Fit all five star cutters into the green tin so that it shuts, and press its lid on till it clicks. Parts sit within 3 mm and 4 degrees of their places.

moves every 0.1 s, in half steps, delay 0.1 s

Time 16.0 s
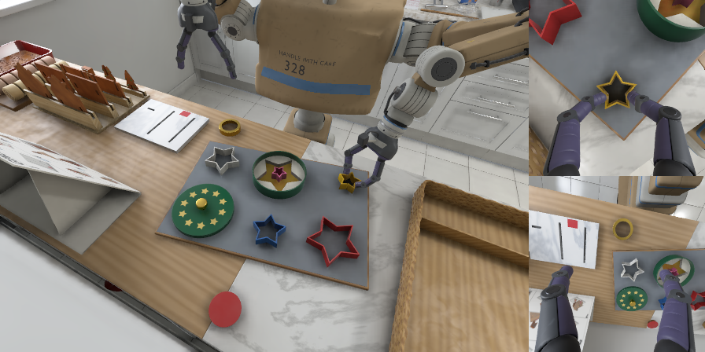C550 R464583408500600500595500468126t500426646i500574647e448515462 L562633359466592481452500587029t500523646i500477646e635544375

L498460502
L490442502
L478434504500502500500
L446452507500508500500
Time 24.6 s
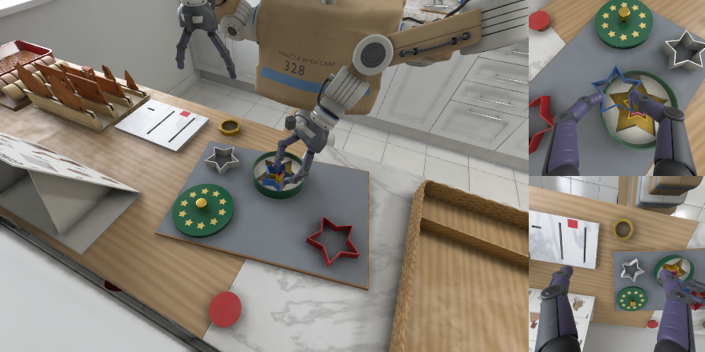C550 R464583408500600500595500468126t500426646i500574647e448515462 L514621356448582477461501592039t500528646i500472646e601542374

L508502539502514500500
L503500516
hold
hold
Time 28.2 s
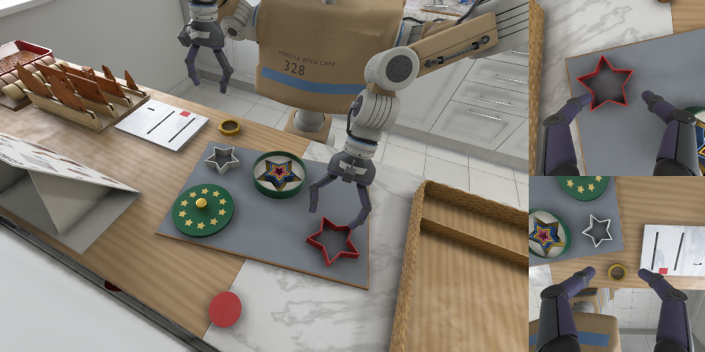C550 R466591400493599487410499543063t500460646i500540647e445517459 L541623323480588456409499541074t500546646i500455647e603543373

R515540464475472505500e470530472 L510498490500492500500
R513542465475472505500e472530475
R513548465476472505500
R513556465476472503500
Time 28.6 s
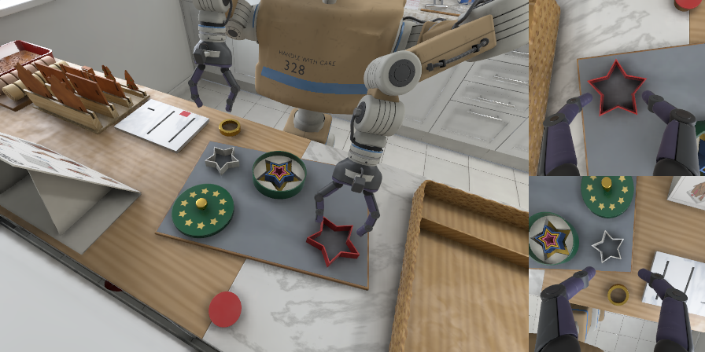C550 R469600391493595469403500522063t500460646i500540647e439523455 L543624319483588455406500534074t500546646i500455647e601543372

R512568469478476501500
R509578476482480500500
R505566487488488500500
R503548495
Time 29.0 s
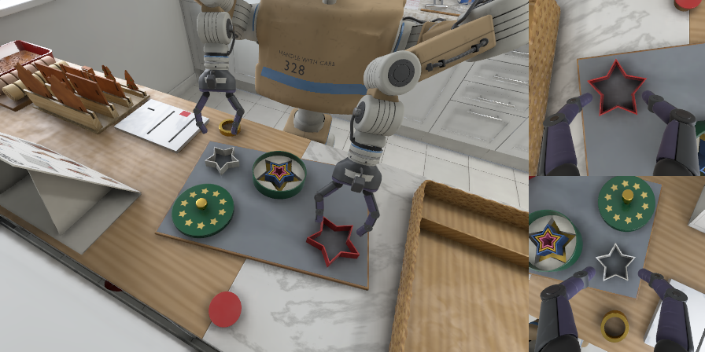C550 R471615383498589454400500504063t500460646i500540647e434531447 L543624319483588455406500534074t500546646i500455647e601543372

R502526502
R501508504
hold
hold
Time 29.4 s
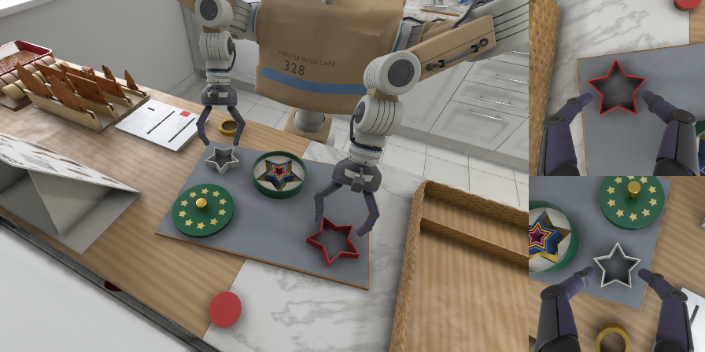C550 R471622383499588452400500502063t500460646i500540647e433535444 L543624319483588455406500534074t500546646i500455647e601543372

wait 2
R502496502
R503494504
R503494504500498500500
hold
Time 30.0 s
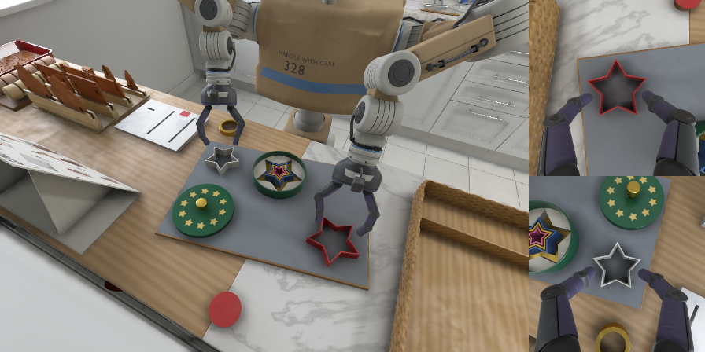C550 R471621383499588452400500502063t500460646i500540647e433535444 L543624319483588455406500534074t500546646i500455647e601543372

hold
R502512500
R502526500e504512481
R502538502e503518477
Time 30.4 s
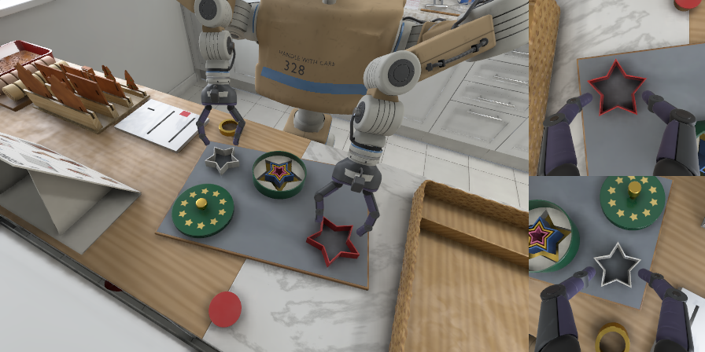C550 R472622383499588452400500501063t500460646i500540647e433536444 L543624319483588455406500534074t500546646i500455647e601543372

R502544502500502500500
R500538502
R500526502
hold
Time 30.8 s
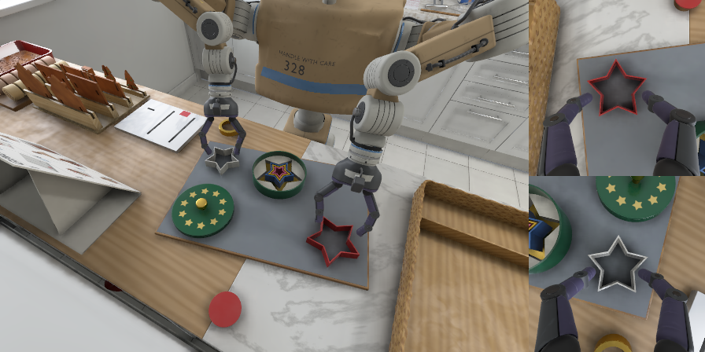C550 R471631382499588453400500502063t500460646i500540647e433540439 L543624319483588455406500534074t500546646i500455647e601543372

R503500504
hold
R502498502
Rt500505500i500495500
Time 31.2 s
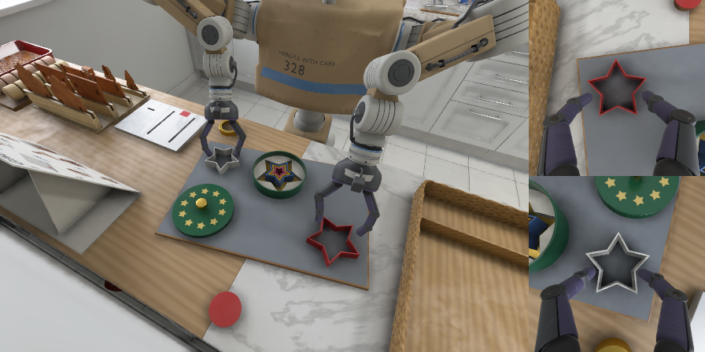C550 R472633383499588452400500502063t500460646i500540647e433541438 L543624319483588455406500534074t500546646i500455647e601543372

hold
Rt500505500i500495500
Rt500505500i500495500
Rt500505500i500495500
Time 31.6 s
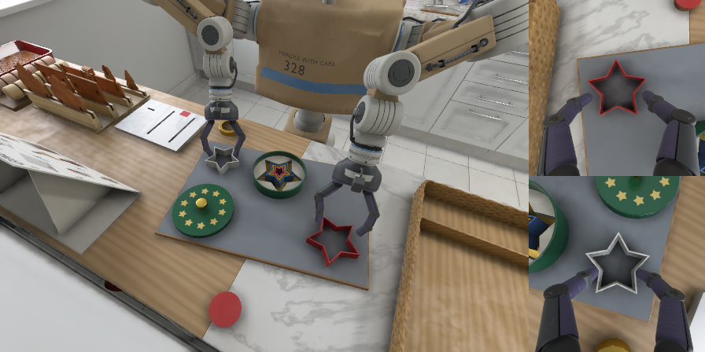C550 R472633382499588452400500502053t500465646i500535647e433541438 L543624319483588455406500534074t500546646i500455647e601543372

Rt500502500i500496499
Rt500507499i500488498
Rt500512497i500481495
R500494502t500514497i500479495
R500476502t500515497i500479495
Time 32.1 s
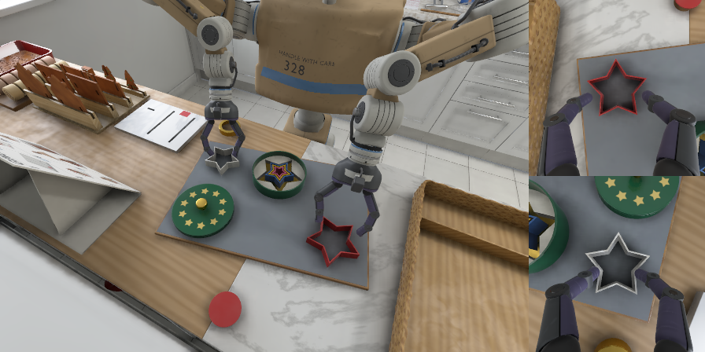C550 R472633382499588452400500502050t500467646i500533647e433541438 L543624319483588455406500534074t500546646i500455647e601543372

R504454501
R518438496
R537432490
R565458480e560466475
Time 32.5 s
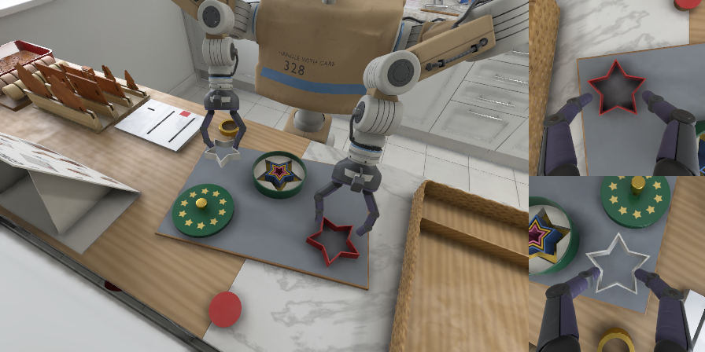C550 R474623382499588452400500502049t500467646i500533646e434536441 L543624319484588455406500534074t500546646i500455647e601543372

R590486471e583478448
R603502466e593492438
R604504468e593502444
R602506469e592508450
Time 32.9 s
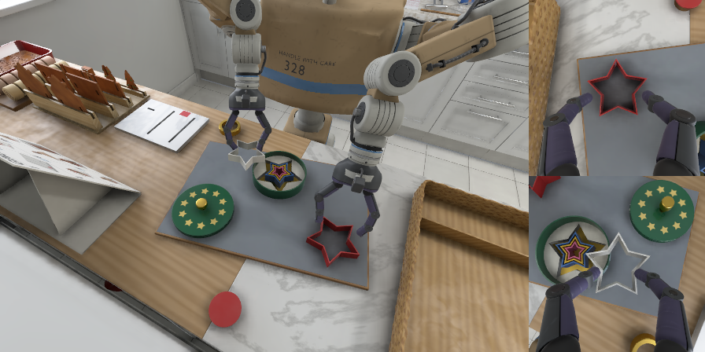C550 R490620376499588453400500502049t500467646i500533646e450531432 L543624319484588455406500534074t500546646i500455647e601543372

R592504473e584512460
R569502480e562512473
R548500486e541510483
R524498495
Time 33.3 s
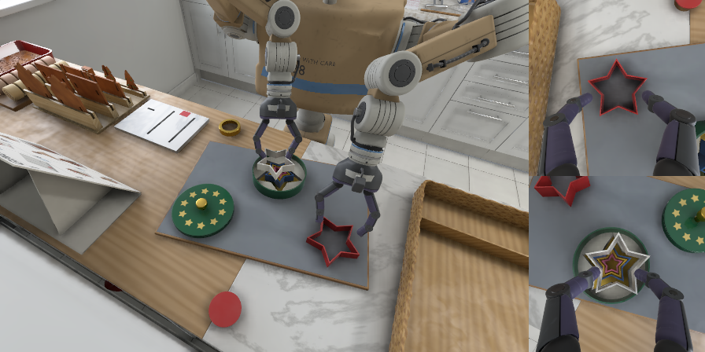C550 R511622369498588453400499502049t500467646i500533646e469532424 L543624319483588455406500534074t500546646i500455647e601543372

R504498501
hold
R498498502
R498500502
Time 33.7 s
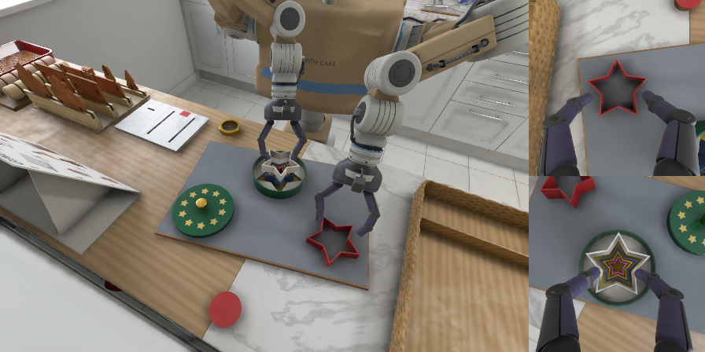C550 R512622368499588452400500502049t500467646i500533646e471533423 L543624319483588455406500534074t500546646i500455647e601543372

R498514502500498498500
R496528503
R496536503
R498536502
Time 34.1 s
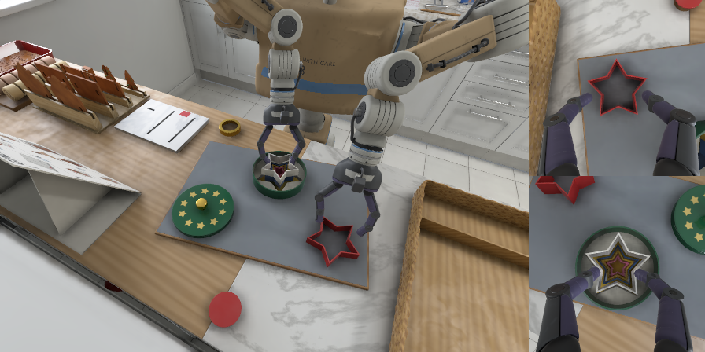C550 R512626368500588452400501501049t500467646i500533646e471535421 L543624319483588455406500534074t500546646i500455647e601543372

R498528502498500498500
R498520502
hold
R501500504
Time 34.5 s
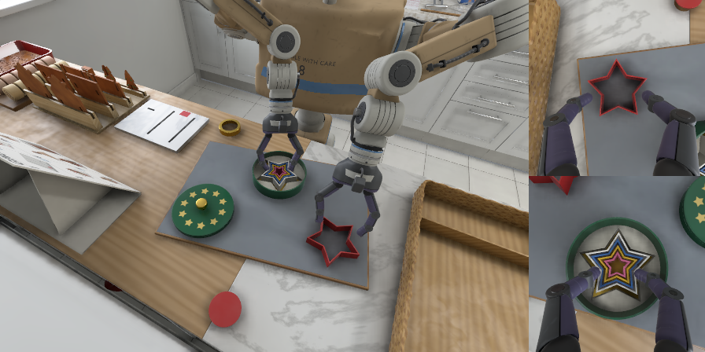C550 R512632368500588452400501501049t500467646i500533646e471539419 L543624319483588455406500534074t500546646i500455647e601543372

hold
hold
Rt500507498i500489498 L498518502
R500496502t500499500i500499500 L498536502
Rt500498500i500502500 L500540502
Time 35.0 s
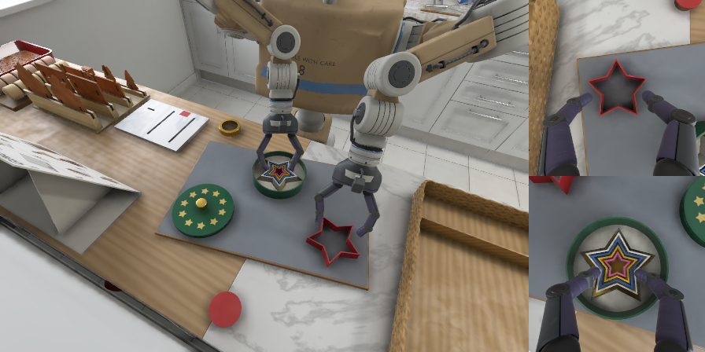C550 R512632368500587451400501501049t500467646i500533646e471539418 L543624319483588455406500534074t500546646i500455647e601544372

R500494502t500496500i500504500 L500532502
R499476504t500496500i500504500 L500518502
R496454501
R480442490t500498500
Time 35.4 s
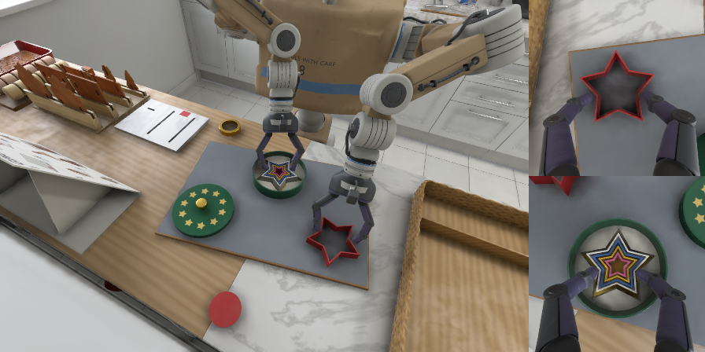C550 R512630368500588452400501501057t500463646i500537647e470538419 L543633319484588455406500534074t500546646i500455647e600548370

R458442476500498502500
R435466460500496502500
R416492448500496500500
R407504444500496500500e442522504
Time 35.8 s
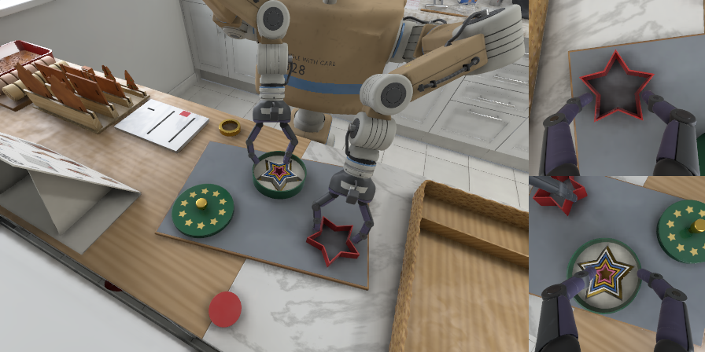C550 R504620363500588452400500500061t500461646i500538647e463534424 L543633319483588455406500534074t500546646i500455647e600548370

R407506444500496500500e452522504
R409504445498496500500
R409504447498496500500
R411504447498496500500
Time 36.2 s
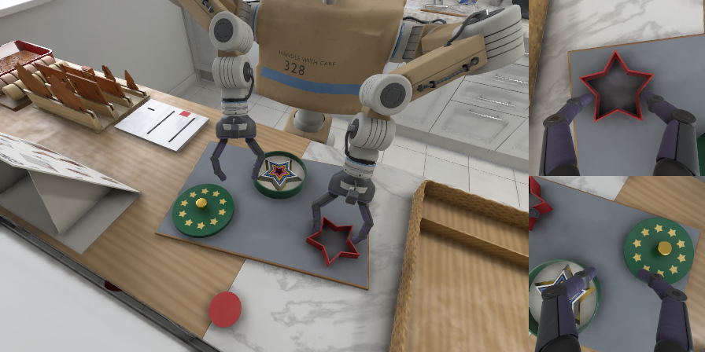C550 R483622350502588452400501496061t500461646i500538647e451539425 L543633319483588455406500534074t500546646i500455647e601548370

R418504450498496502500
R439502463e485536487
R461500477
R480498490498500500500
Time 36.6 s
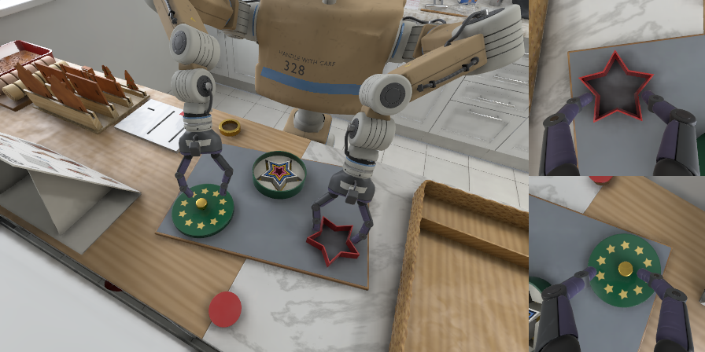C550 R466623339503588453400500493061t500461646i500538647e446545424 L543633319483588455406500534074t500546646i500455647e601548370

hold
R500498502
hold
Lt500495500i500505500
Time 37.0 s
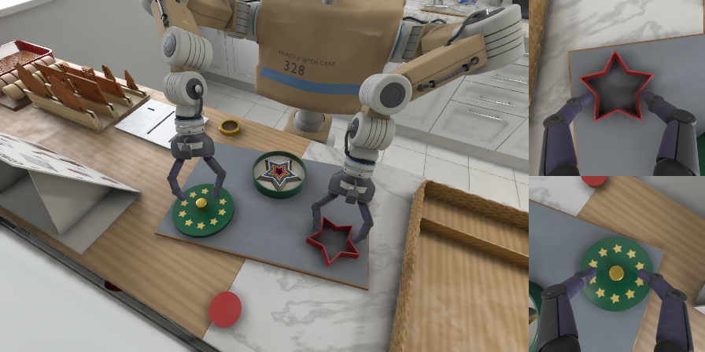C550 R463624338503588452400500493061t500461646i500538647e445547424 L543633319483588455406500534074t500546646i500455647e601548370

hold
Lt500495500i500505500
Lt500495500i500505500
Lt500495500i500505500
Lt500498500i500504500
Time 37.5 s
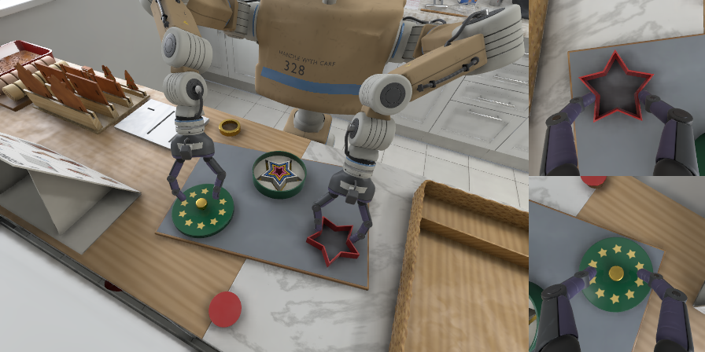C550 R463624338503588452400500493061t500461646i500538647e445547424 L543633319483588455406500534064t500540646i500460647e601548370

Lt500493499i500511499
Lt500488498i500519497
L500494502t500486498i500521496
L500476502t500485497i500522495
L501454504
L497436515500506500500
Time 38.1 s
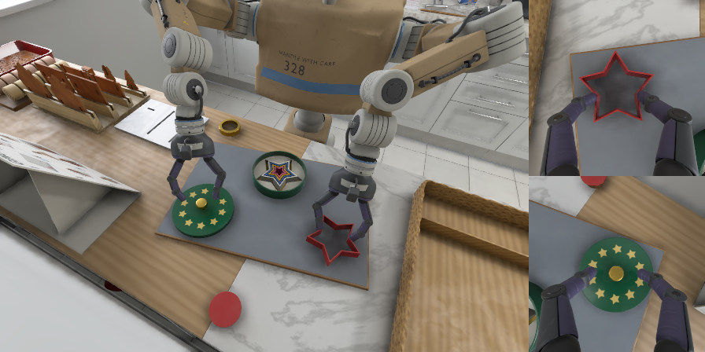C550 R463624338503588452400500493061t500461646i500538647e445547424 L543629319483588455406500534059t500538646i500462646e601547371

L489430527500512500500
L478454543500522500500
L469484557500532500500
L465498560500536500500
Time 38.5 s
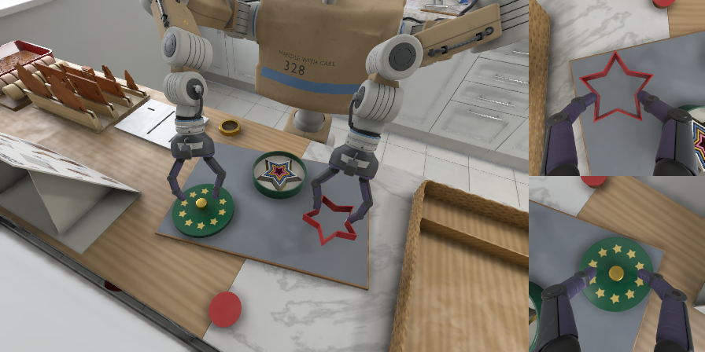C550 R463624338503588452400500493061t500461646i500538647e445547424 L540619324479588457410500543059t500538646i500462646e603540374

L464502563502538500500
L466502564502536500500
L466502564500536500500
L466502564500536500500
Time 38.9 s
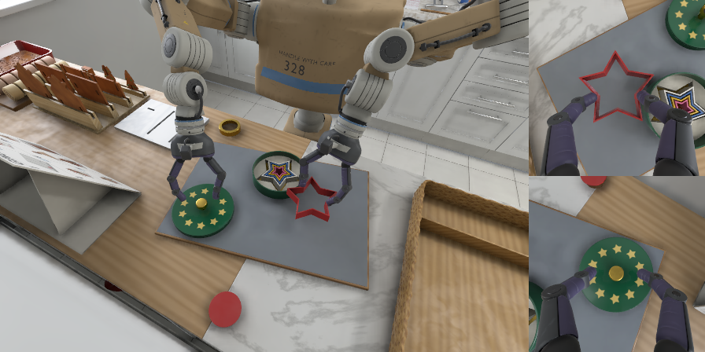C550 R463624338503588452400500493061t500461646i500538647e445547424 L531620340467588465427500569059t500538646i500462646e604539375

L466502562502536500500
L464502563502538502500e490500502
L466502562500536502500
L466500562500536500500
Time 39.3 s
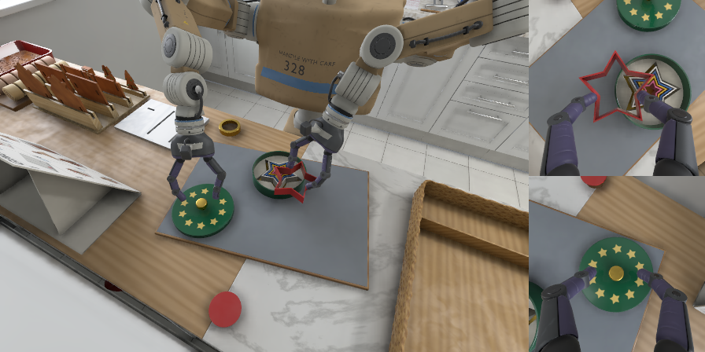C550 R463624338503588452400500493061t500461646i500538647e445547424 L523621353459588476449500586059t500538646i500462646e603538375

L469500557500532500500
L477500546502526502500
L484500530502518502500
L493498516
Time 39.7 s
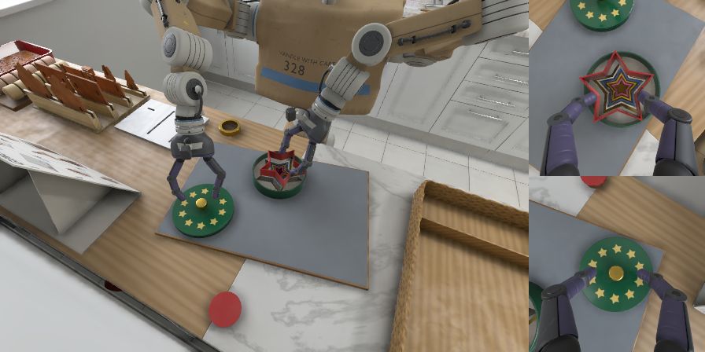C550 R463624338503588452400500493061t500461646i500538647e445547424 L517621364455588484467500594059t500538646i500462646e600538376

L499498506500502500500
hold
hold
L502512500500500502500
L502528500
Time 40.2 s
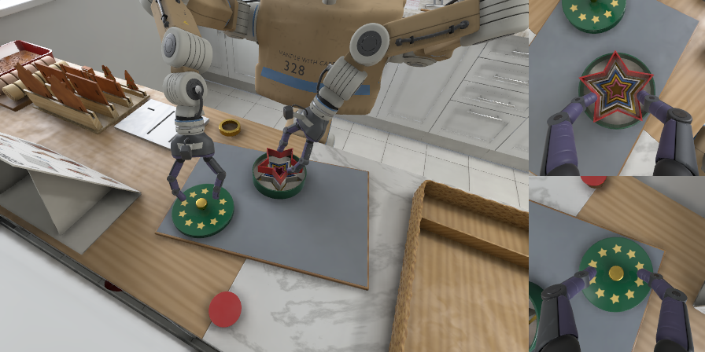C550 R463624338503588452400500493061t500461646i500538647e445547424 L516621366454588486471500596059t500538646i500462646e600539376

L502536500498500502500
L500534502
L502528502
L502520502
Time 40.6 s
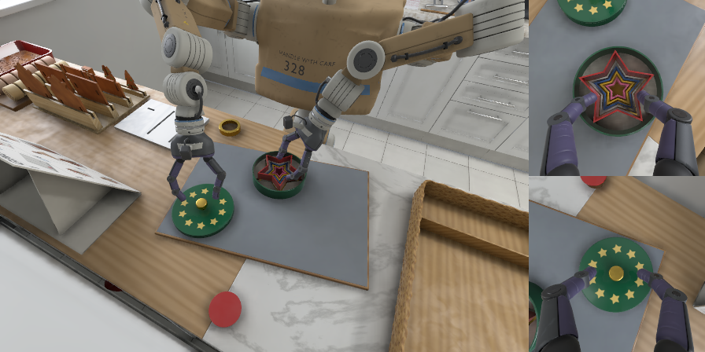C550 R463624338503588452400500493061t500461646i500538647e445547424 L516629365453587486471500596059t500538646i500462646e599543373

hold
L501500504
hold
hold
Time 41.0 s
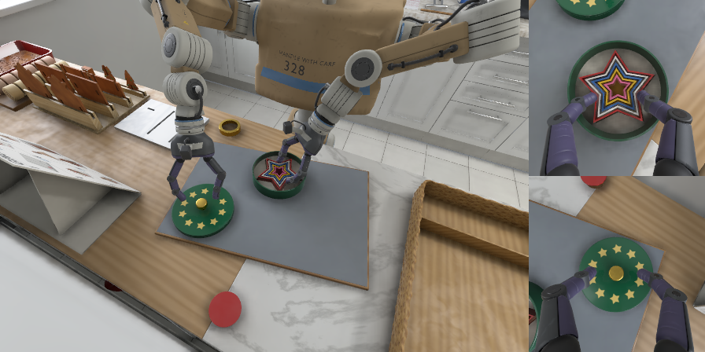C550 R463624338503588452400500493061t500461646i500538647e445547424 L516632365453587486471500596059t500538646i500462646e598545372

R502516502t500506500i500494500 L502498502t500489498i500516497
R502536502t500502500i500498500 L502496502t500496500i500506500
R503542504t500506499i500491499 Lt500501500i500499500
R503534504t500505500i500495500 L500494502t500503500i500497500
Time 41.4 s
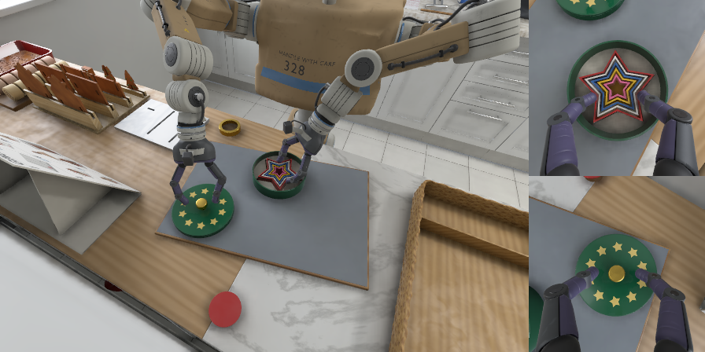C550 R463629338503588452400500493054t500464646i500535647e445549423 L516632365453587486471500596061t500539646i500462647e598545372

R503516504i500495500 L500478502t500505500i500495500
Rt500504500i500496500 L502458502t500506500i500494500
Rt500502500i500497500 L512436498500498500500t500504500i500496500
Rt500507499i500490498 L523426491500494500500t500501500
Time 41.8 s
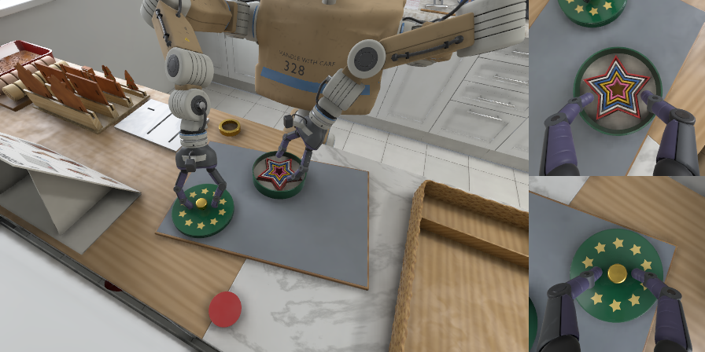C550 R463633338503588452400500493042t500470646i500529646e444552422 L516626365453587486471500596072t500545646i500456647e599542373

Rt500502500i500497500 L549438480500488500500
R500498502t500507499i500490498 L573456467500484500500e566476511
Rt500499501i500503501 L586468460500480500500
L590474459502478500500
